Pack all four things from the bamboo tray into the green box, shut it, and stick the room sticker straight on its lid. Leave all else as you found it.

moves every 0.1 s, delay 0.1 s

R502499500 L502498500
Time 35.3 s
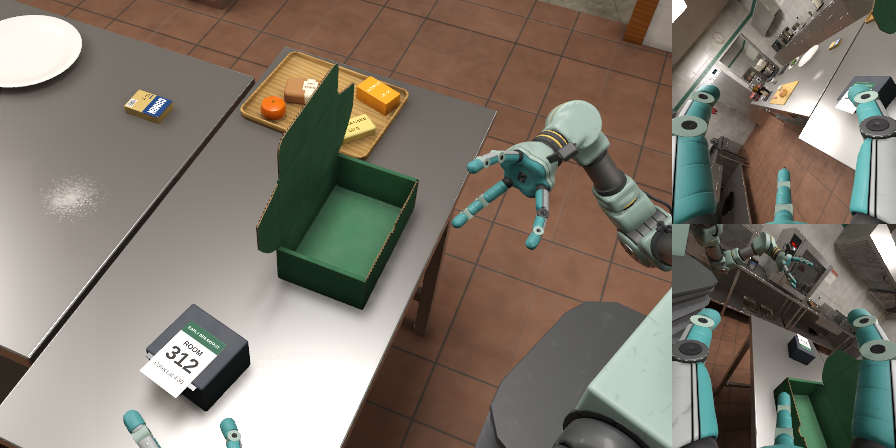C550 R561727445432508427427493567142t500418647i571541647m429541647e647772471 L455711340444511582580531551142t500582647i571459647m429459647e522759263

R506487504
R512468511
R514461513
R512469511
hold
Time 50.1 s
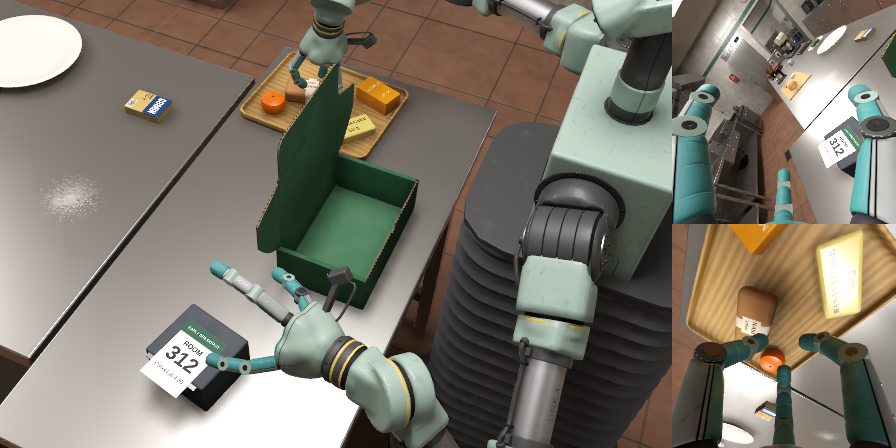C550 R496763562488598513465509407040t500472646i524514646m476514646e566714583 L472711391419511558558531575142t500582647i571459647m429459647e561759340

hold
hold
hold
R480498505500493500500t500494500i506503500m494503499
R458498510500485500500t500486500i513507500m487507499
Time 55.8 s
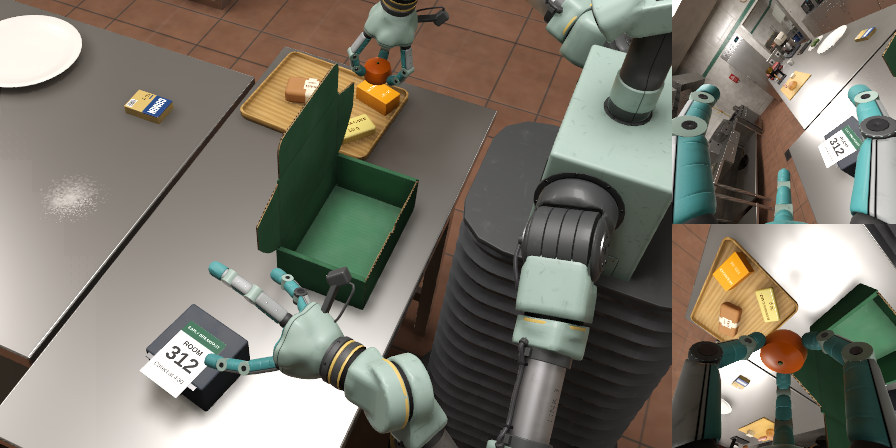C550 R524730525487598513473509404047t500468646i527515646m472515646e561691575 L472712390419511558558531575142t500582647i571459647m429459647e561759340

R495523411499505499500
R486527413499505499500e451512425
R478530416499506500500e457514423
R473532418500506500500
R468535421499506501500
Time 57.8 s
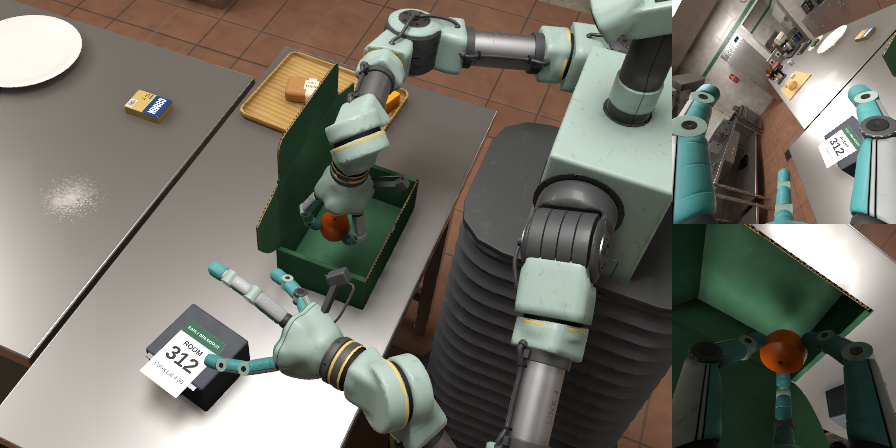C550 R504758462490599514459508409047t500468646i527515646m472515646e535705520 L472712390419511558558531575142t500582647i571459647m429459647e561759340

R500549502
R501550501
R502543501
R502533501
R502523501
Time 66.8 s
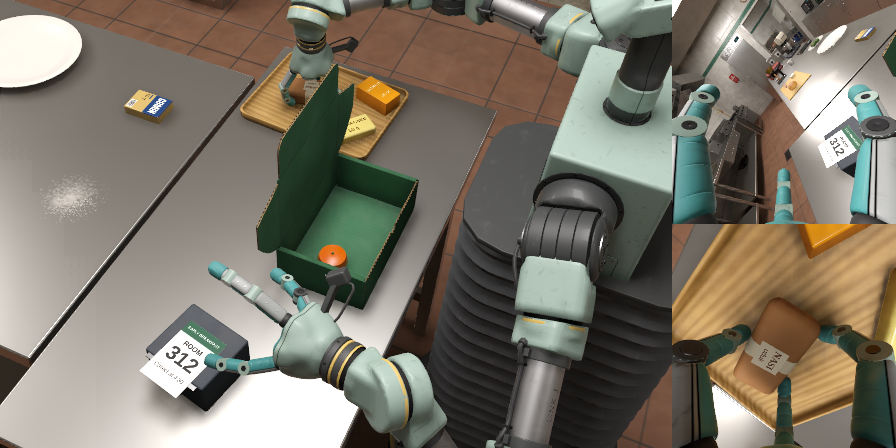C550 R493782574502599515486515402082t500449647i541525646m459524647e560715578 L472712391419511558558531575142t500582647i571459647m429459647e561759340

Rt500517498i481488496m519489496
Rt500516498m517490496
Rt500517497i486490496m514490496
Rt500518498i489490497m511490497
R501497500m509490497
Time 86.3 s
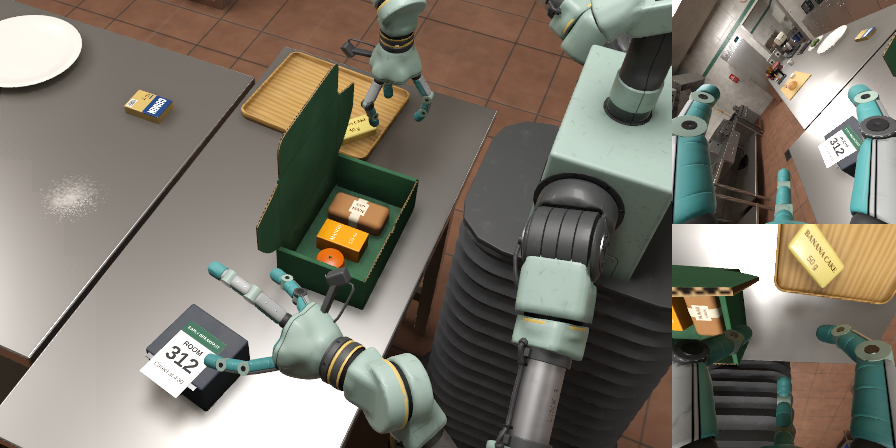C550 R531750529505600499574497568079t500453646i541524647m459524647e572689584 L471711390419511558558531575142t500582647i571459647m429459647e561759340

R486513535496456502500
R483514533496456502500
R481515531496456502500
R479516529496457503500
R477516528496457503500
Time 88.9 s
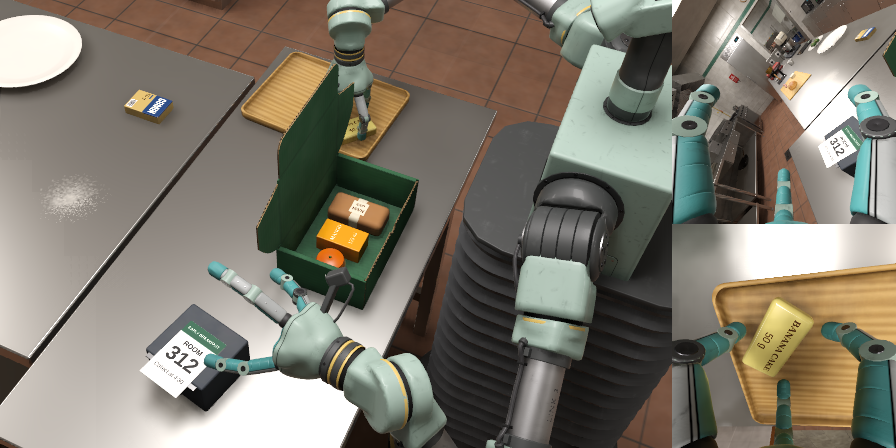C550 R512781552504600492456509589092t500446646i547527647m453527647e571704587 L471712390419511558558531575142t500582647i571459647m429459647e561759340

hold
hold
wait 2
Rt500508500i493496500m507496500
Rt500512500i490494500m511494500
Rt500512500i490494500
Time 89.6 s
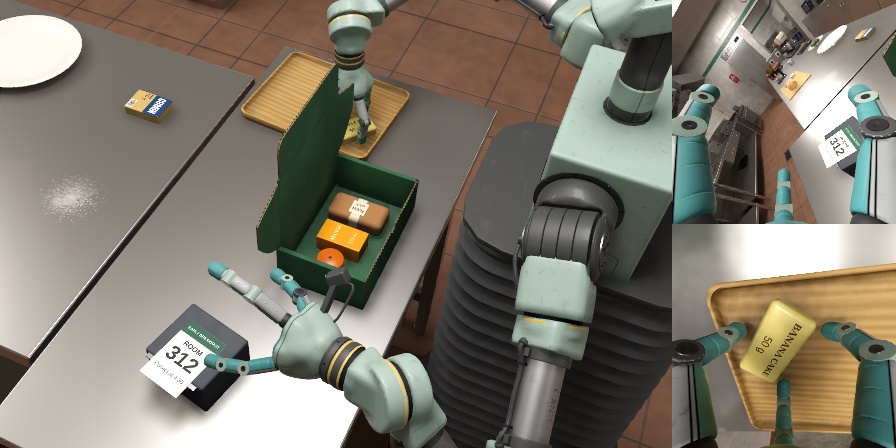C550 R512782552504600492456509589089t500447646i546526647m454526647e571705587 L471712390419511558558531575142t500582647i571459647m429459647e561759340

Rt500511500i490494500m511494500
Rt500503499i495497499m505498499
Rt500507499i490494498m510494498
R501499501t500512497i485491495m514491495
Rt500514497i486491496m514491496
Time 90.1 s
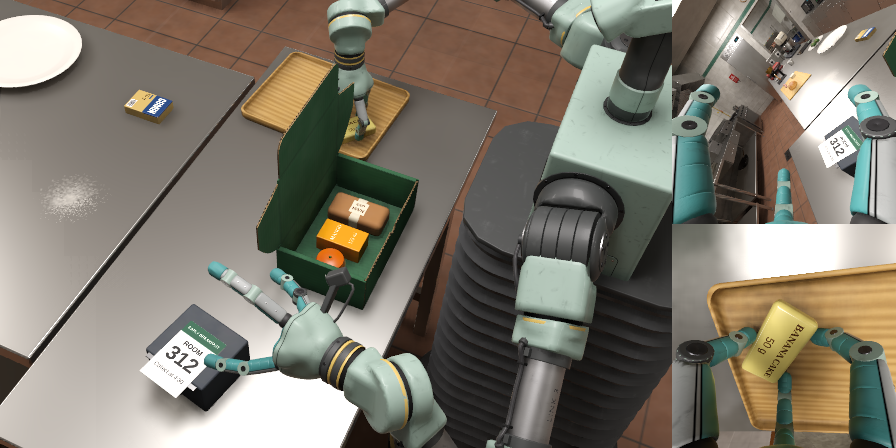C550 R512782552504600492456509589065t500458646i534520646m466521646e571705587 L471712390419511558558531575142t500582647i571459647m429459647e561759340

R501497501t500517496i487490496m514489495
R501494500i489489496m510491497
R503488500500503500500t500517496m506492498
R506481499501509499500i494490497m504491498
R511475499501519499500i493491497m506491497
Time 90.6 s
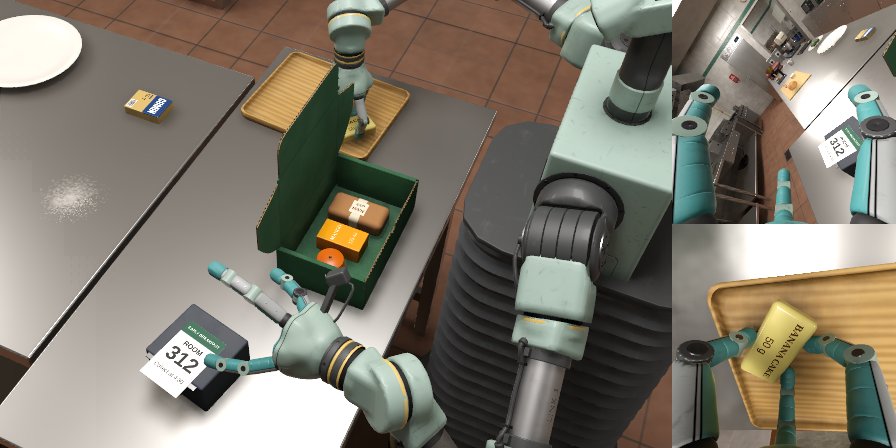C550 R512781552504600492456509589052t500458646i524519644m477519644e571705587 L471712391419511558558531575142t500582647i571459647m429459647e561759340

R518472497502530498500
R523471496503538497500
R527472494503543497500
R527472492504544497500
R527472490503545497500
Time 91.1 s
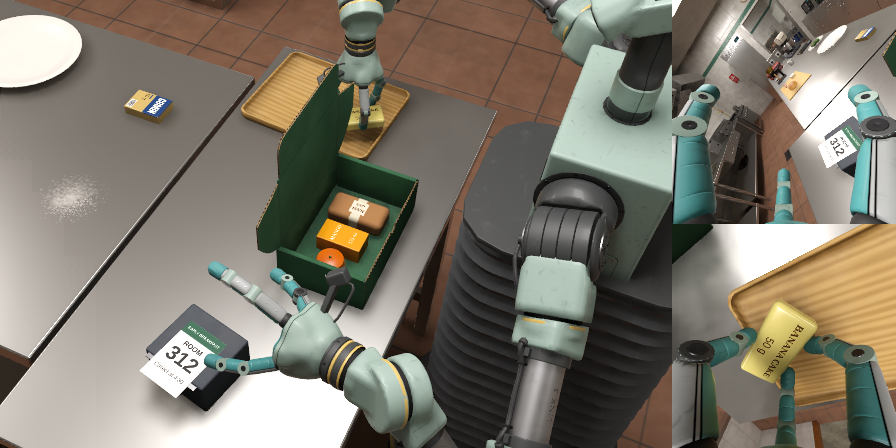C550 R518772551504600494490507599052t500458646i523519644m477519644e576700590 L472711390419511558558531575142t500582647i571459647m429459647e561759340

R527473488503545497500
R527473487503546497500
R526474485504546498500
R525474483504546498500
R524475480504545498500
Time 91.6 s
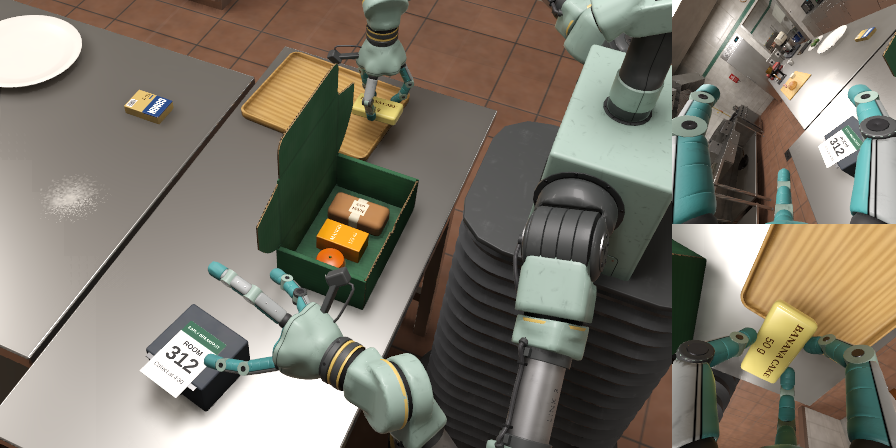C550 R527762547504600496547502588052t500458646i523519644m477519644e581696592 L471712390419511558558531575142t500582647i571459647m429459647e561759340

R522477477503545498500
R520478474503545498500e492499495
R517479472503546499500
R514481469503546499500
R511484467504546499500
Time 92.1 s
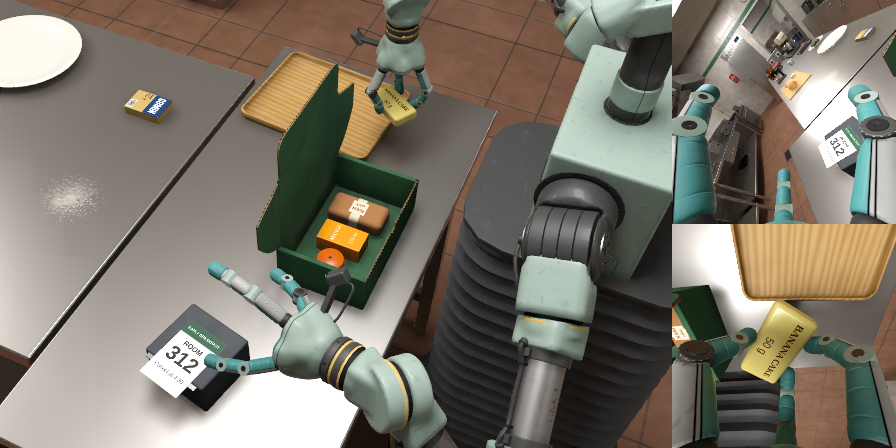C550 R535754538504600498588497547052t500458646i523519644m477519644e580694591 L471711390419511558558531575142t500582647i571459647m429459647e561759340

R507487465504545499500
R503490464504545500500
R500492463503545500500
R497494463503546500500i494489497m507491497
R494497463503546500500
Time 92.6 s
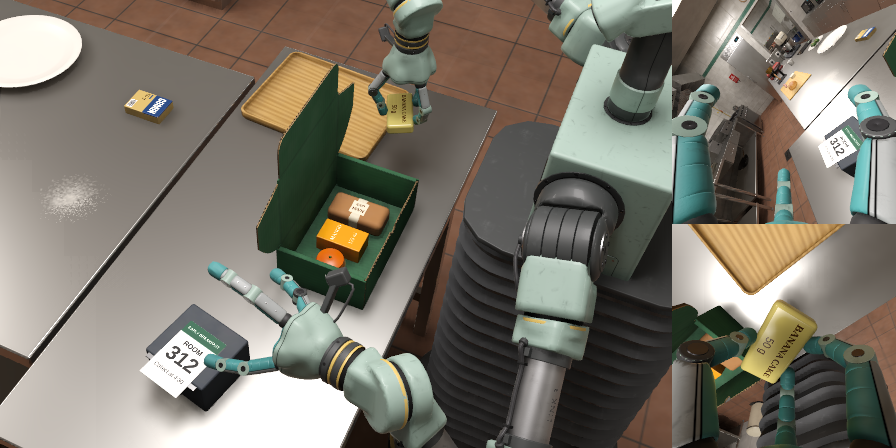C550 R537749525504600501599496490052t500458646i523519644m477519644e571694585 L471712390419511558558531575142t500582647i571459647m429459647e561759341

R491499463503546501500
R489501464504545501500i493491497m506491497
R487503465504545502500
R486504466504545502500
R485505466503546502500
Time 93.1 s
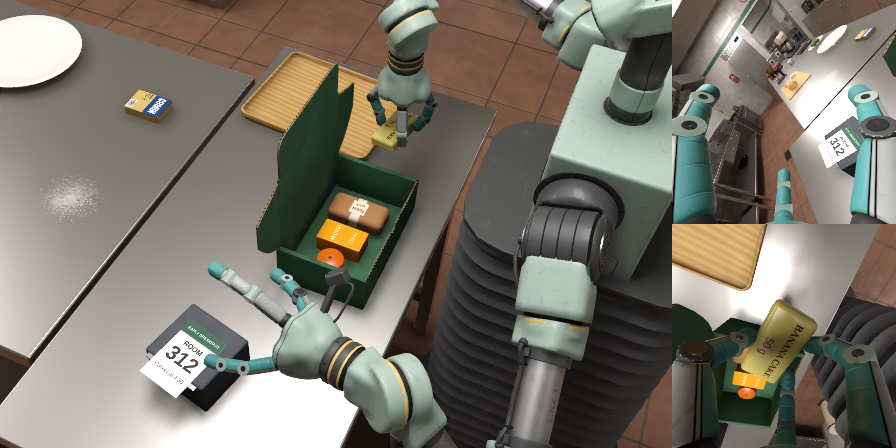C550 R533749512504600503577499436052t500458646i523519644m477519644e558697574 L471712390419511558558531575142t500582647i571459647m429459647e561759341

R484506467503546502500
R482507468503546503500
R481508469503545503500
R481509470504545503500
R480510470503545503500
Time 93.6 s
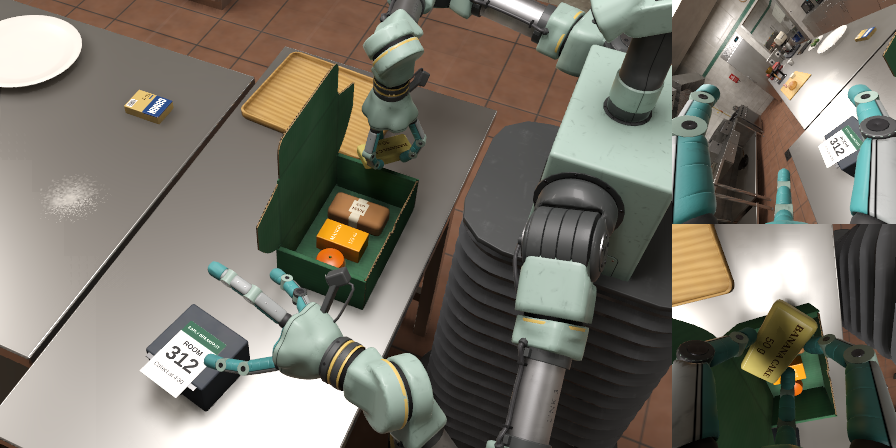C550 R526752499504600505528504404052t500458646i523519644m477519644e549701562 L471712390419511558558531575142t500582647i571459647m429459647e561759340

R480511471504545503500
R481510474503542503500
R484509479503536503500e487515471
R488506485502526503500e491513479
R494503492501515502500
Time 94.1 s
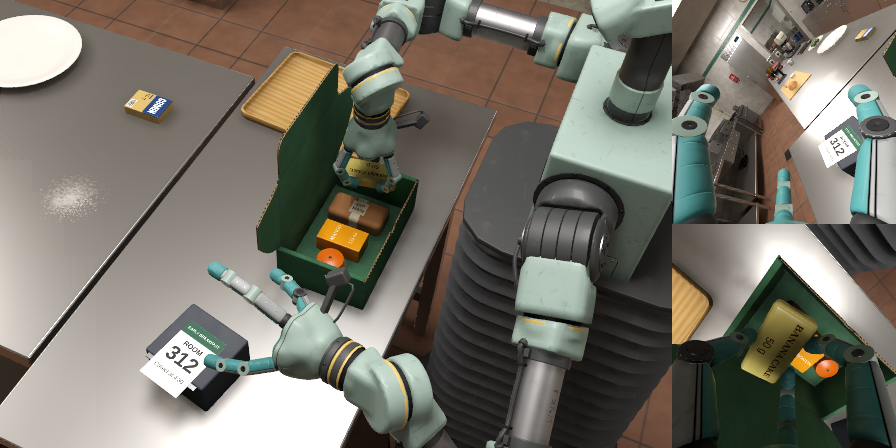C550 R518756489504600507472508404052t500458646i523519644m477519644e542707549 L471712390419511558558531575142t500582647i571459647m429459647e561759340

hold
hold
R501499500
R501499500
hold
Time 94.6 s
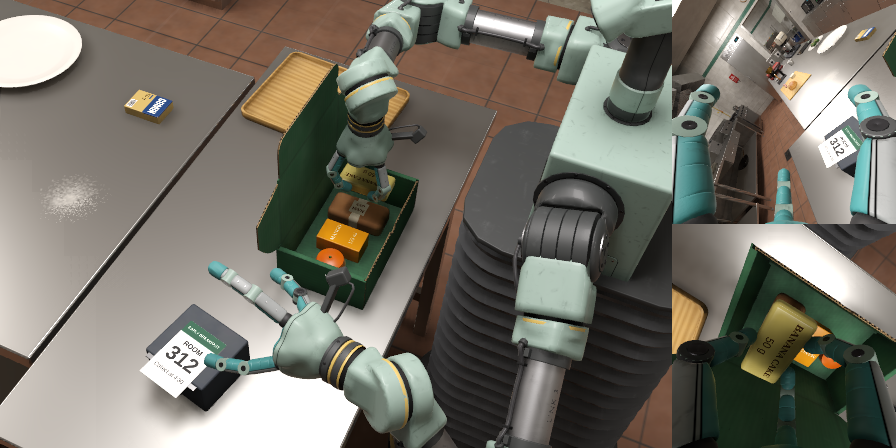C550 R516757486503600508460508409052t500458646i523519644m477519644e541709546 L472711391419511558558531575142t500582647i571459647m429459647e561759340

R501503501
R500510503
R500522505
R500534505
R501539503
R502536501
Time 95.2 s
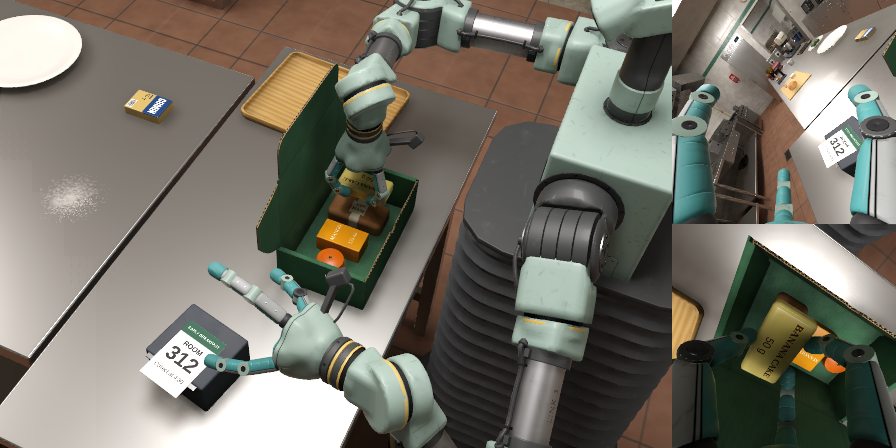C550 R516762487503600508460508409052t500458646i523519644m477519644e541713547 L471712390419511558558531575142t500582647i571459647m429459647e561759340

R501528500
R502519500
R501512500
hold
hold
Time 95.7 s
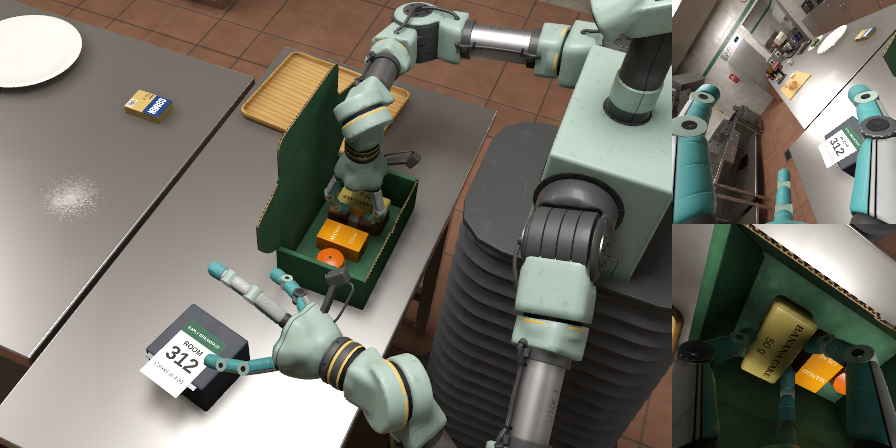C550 R516773487503600508460508409052t500458646i523519644m477519644e542721547 L471712390419511558558531575142t500582647i571459647m429459647e561759340

R502500501
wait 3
Rt500508499i497495499m503495499
Rt500499500i499500500m501500500
Rt500499500i501501500m499501500
Rt500498500i503501500m497501500
Rt500497500i504501500m496502500
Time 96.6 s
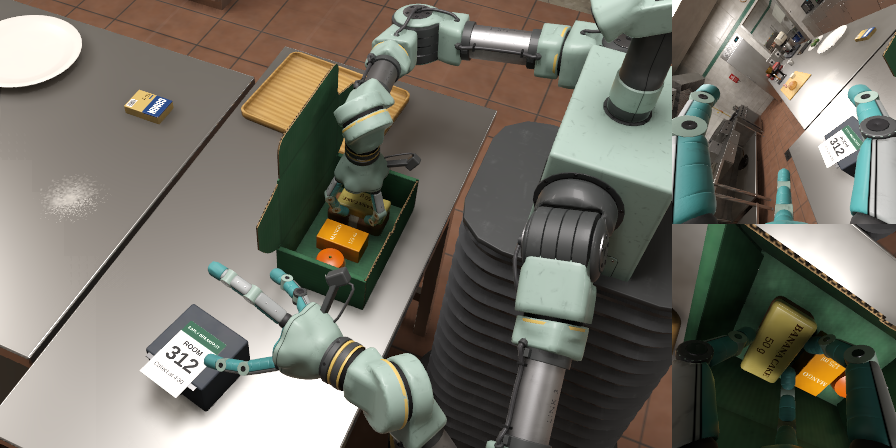C550 R516774487503600508460508409054t500456647i524520645m477520644e542721547 L471712390419511558558531575142t500582647i571459647m429459647e561759340

Rt500493500i513505501m487505501
Rt500492500i514505502m486504502
Rt500497500i512503502m487503502
Rt500501500i507501501
Ri504500500m496500500
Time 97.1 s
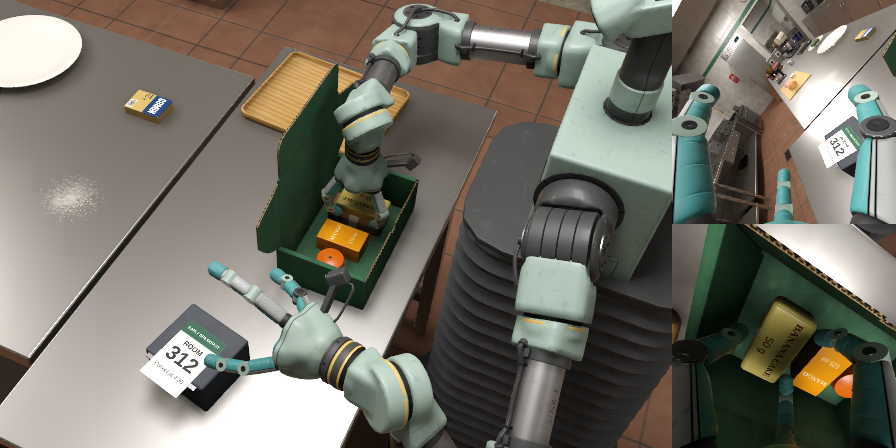C550 R516774487503600508460508409079t500449647i539525647m461525647e542721547 L471712390419511558558531575142t500582647i571459647m429459647e561759340

R501491500t500502500
R501478500
R501465500m499500500
R501457500
R504457505
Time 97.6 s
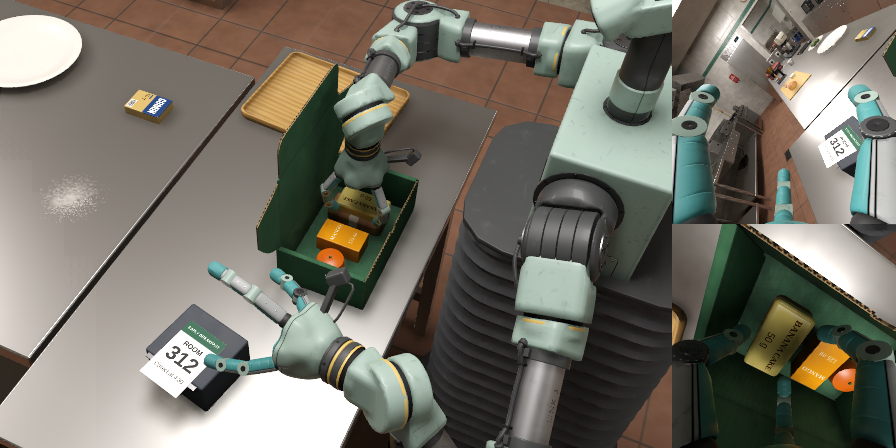C550 R516770487503600508460509409081t500451647i542525646m458524646e541718547 L471712390419511558558531575142t500582647i571459647m429459647e561759340

R508463514
R510473518
R508483515
hold
hold
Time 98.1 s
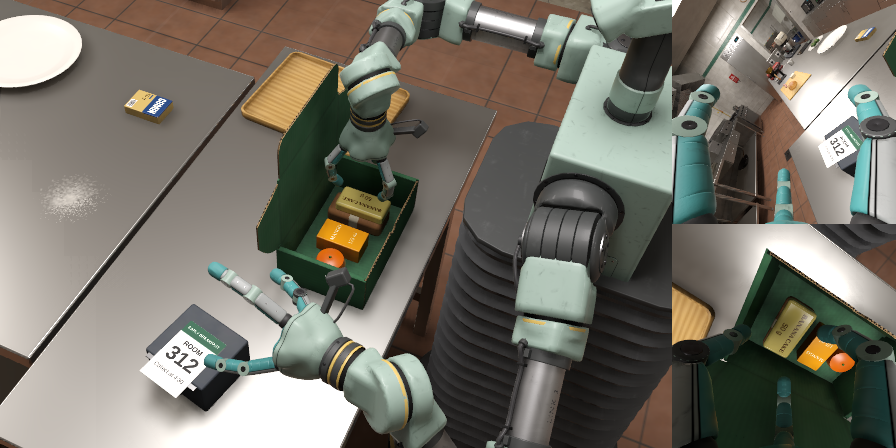C550 R518757492503600508460508409081t500451647i542525646m458524646e543709551 L472711391419511558558531575142t500582647i571459647m429459647e561759340

hold
hold
hold
B497501495
B487506482
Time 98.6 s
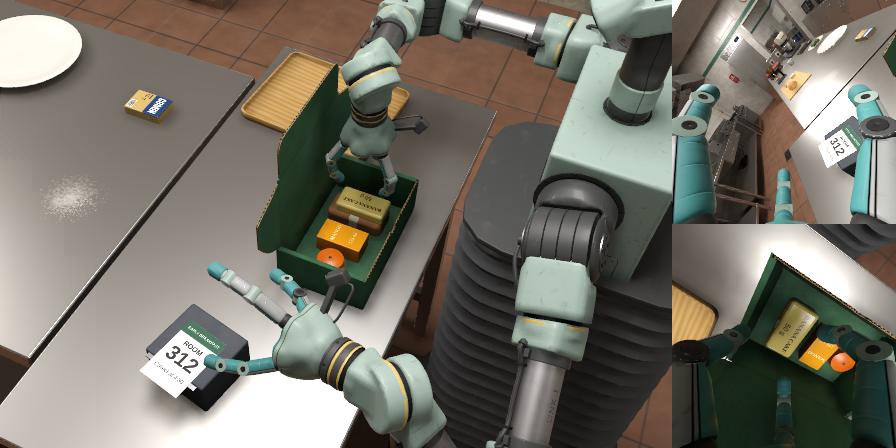C550 R518757492503600508460509409081t500451647i542525646m458524646e543708551 L471712390419511558558531575142t500582647i571459647m429459647e561759341

B474512463
B462518446
B456521437
B455521437
B461518445
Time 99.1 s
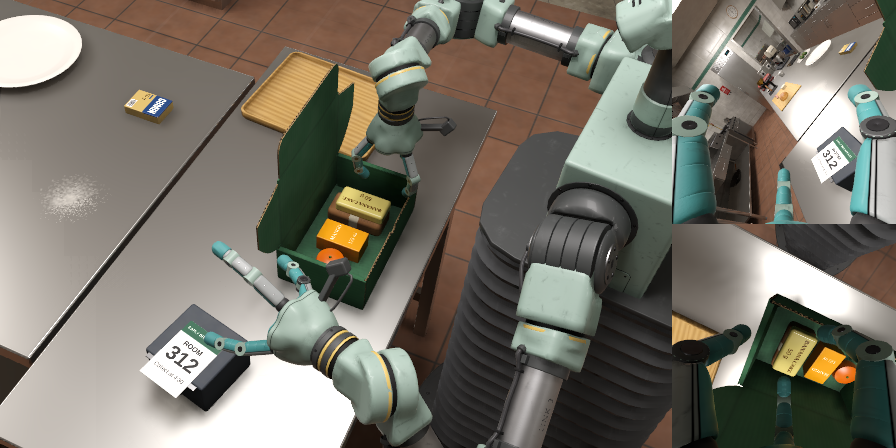C550 R532757493504600507448508415081t500451647i542525646m458524646e564708548 L473711399428511568568531567142t500582647i571459647m429459647e555759337

B473513461
B487506481
hold
hold
hold
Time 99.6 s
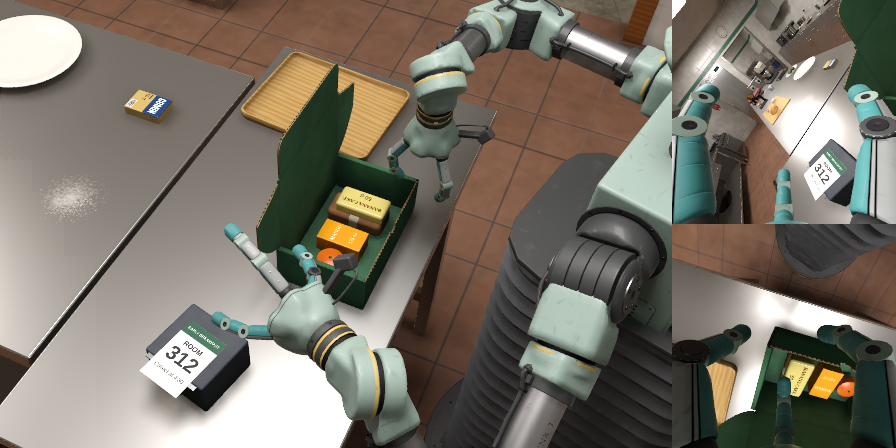C550 R545757492505600507439509421081t500451647i542525646m458524646e583709544 L475712404436511576575531559142t500582647i571459647m429459647e549758335

hold
hold
hold
hold
hold
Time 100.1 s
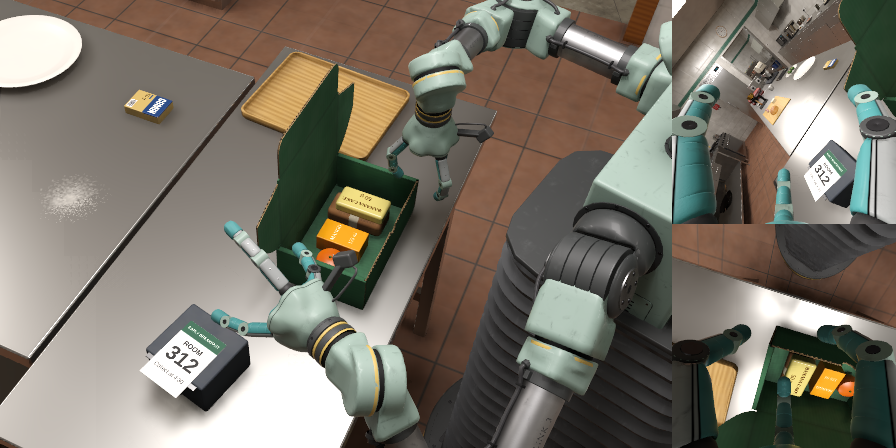C550 R545756492505600507439509421081t500451647i542525646m458524646e583708544 L475711405436511576575531559142t500582647i571459647m429459647e550759335

hold
R502499501
hold
hold
hold
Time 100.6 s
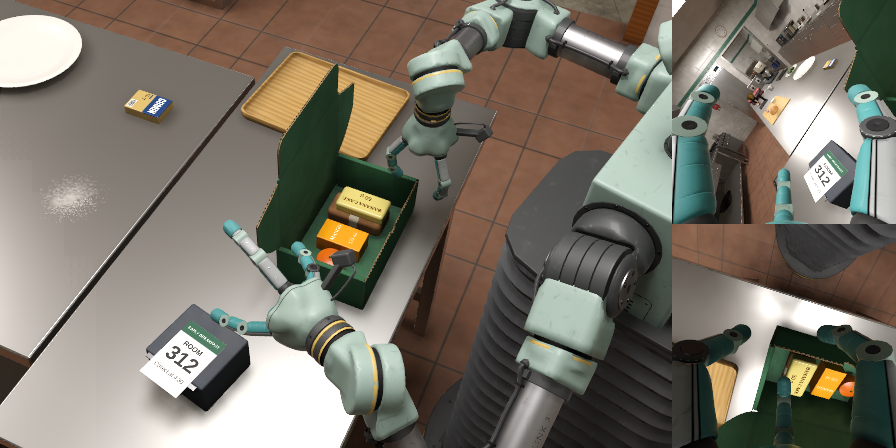C550 R545757492505600507439508421081t500451647i542525646m458524646e583708544 L475711405436511576575531559142t500582647i571459647m429459647e549759335

R499491506497496503500t500504500i497497500m504498500 L503509507t500496500i496502500m504502500
R496483513493491507500t500505500i496497500m504497500 L504521516t500488500i489506500m511506500
R492470523487484513500t500505500i496497500m504497500 L504537531t500488500i490506500m510506500
R489460531483478518500t500508499i490494499m510494499 L503548543t500490500i491506500m509506500e506538529
R486453537481475522500t500501500i499499500m501499500 L500551556t500494500i491506500m509506500e500541538
